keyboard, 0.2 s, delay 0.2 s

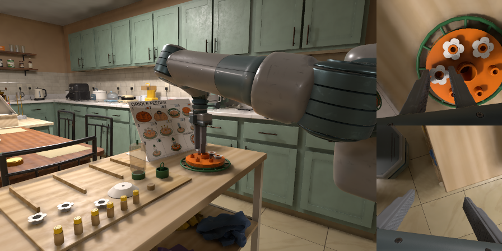R 424 147 1097, -21 97 -11, -46 0 89, 97. L 53 277 994, 0 100 1, 47 0 -88, 36. Base. Camera 1154, 0 17 99, 100 0 0

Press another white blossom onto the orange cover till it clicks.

L> f1 z15
